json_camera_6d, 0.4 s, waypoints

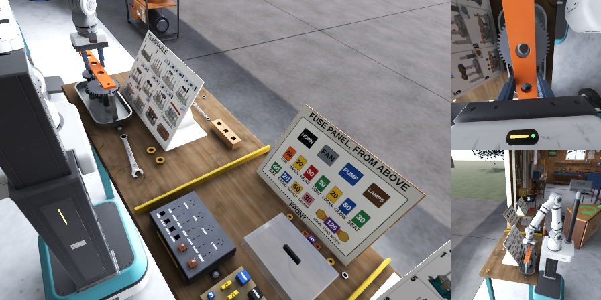R -493 -322 1043, -14 69 71, -80 35 -49, 42. Base. Camera 774, 13 -69 -71
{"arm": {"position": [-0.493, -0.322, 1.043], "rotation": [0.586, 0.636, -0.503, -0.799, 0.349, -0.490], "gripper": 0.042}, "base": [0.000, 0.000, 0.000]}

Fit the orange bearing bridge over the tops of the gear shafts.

{"arm": {"position": [-0.494, -0.316, 1.051], "rotation": [0.587, 0.632, -0.507, -0.800, 0.353, -0.486], "gripper": 0.032}, "base": [0.000, 0.000, 0.000]}
